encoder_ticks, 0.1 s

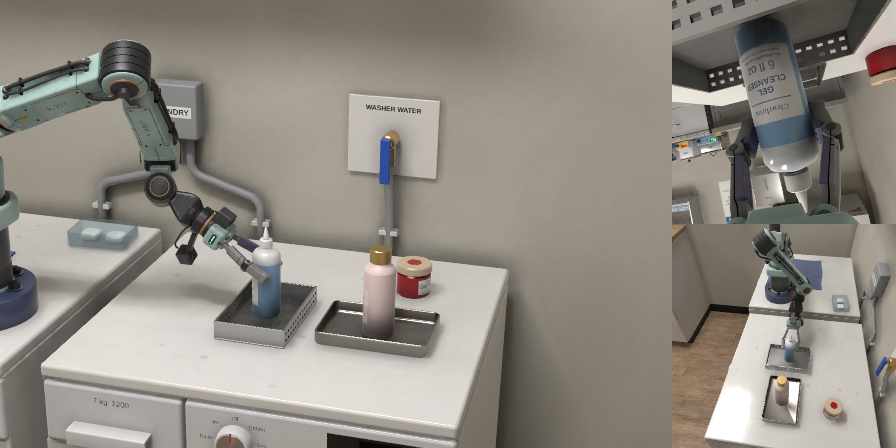R joints -83 -63 -133 126 69 -52 35, 102 -431 86, -3 -85 -53, 100 -3 0, 42. Camera -1394 -932 750, 91 24 -35, 26 -97 2
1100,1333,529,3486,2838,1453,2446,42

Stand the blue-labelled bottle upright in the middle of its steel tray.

1096,1321,522,3480,2839,1444,2448,35
